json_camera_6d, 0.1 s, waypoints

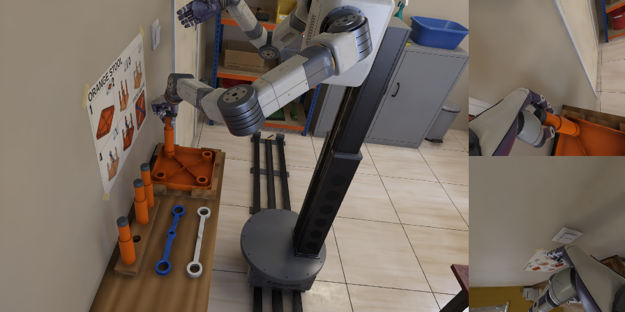R -127 -493 1072, -1 51 -86, -94 28 18, 96, tips 15 -12 123, 21 106 124, 4 106 125, -13 107 122, -28 104 102. L -243 -129 1189, -11 78 61, 66 52 -55, 19, tips 15 -29 124, 24 -63 125, 6 -63 125, -10 -41 58, -21 -40 52. Base. Camera 839, 10 -78 -62
{"right": {"position": [-0.127, -0.493, 1.072], "rotation": [-0.337, -0.814, -0.474, -0.941, 0.283, 0.183], "gripper": 0.096, "thumb": [0.015, -0.012, 0.123], "index": [0.021, 0.106, 0.124], "middle": [0.004, 0.106, 0.125], "ring": [-0.013, 0.107, 0.122], "little": [-0.028, 0.104, 0.102]}, "left": {"position": [-0.243, -0.129, 1.189], "rotation": [0.746, -0.345, 0.570, 0.658, 0.517, -0.548], "gripper": 0.019, "thumb": [0.015, -0.029, 0.124], "index": [0.024, -0.063, 0.125], "middle": [0.006, -0.063, 0.125], "ring": [-0.010, -0.041, 0.058], "little": [-0.021, -0.040, 0.052]}, "base": [0.000, 0.000, 0.000]}

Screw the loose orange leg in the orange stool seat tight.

{"right": {"position": [-0.126, -0.493, 1.072], "rotation": [-0.337, -0.814, -0.474, -0.941, 0.283, 0.183], "gripper": 0.096, "thumb": [0.015, -0.012, 0.123], "index": [0.021, 0.106, 0.124], "middle": [0.004, 0.106, 0.125], "ring": [-0.013, 0.107, 0.122], "little": [-0.028, 0.104, 0.102]}, "left": {"position": [-0.242, -0.128, 1.189], "rotation": [0.907, -0.185, 0.379, 0.410, 0.601, -0.686], "gripper": 0.005, "thumb": [0.015, -0.043, 0.120], "index": [0.022, -0.054, 0.122], "middle": [0.006, -0.056, 0.122], "ring": [-0.010, -0.042, 0.056], "little": [-0.021, -0.041, 0.052]}, "base": [0.000, 0.000, 0.000]}
